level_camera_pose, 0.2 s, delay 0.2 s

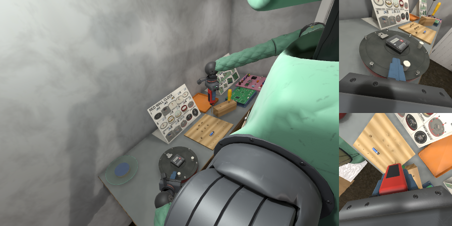R 200 631 956, 0 100 -1, -30 1 95, 42. L -105 835 513, 20 40 89, 98 0 -22, 0. Base. Camera 888, -10 60 79, 99 16 0
R550658489500600499470501595042 L474709378520540589598500478000 B500500500

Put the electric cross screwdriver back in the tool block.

R569657512499600500460500592032 L474711378520542588598500478000
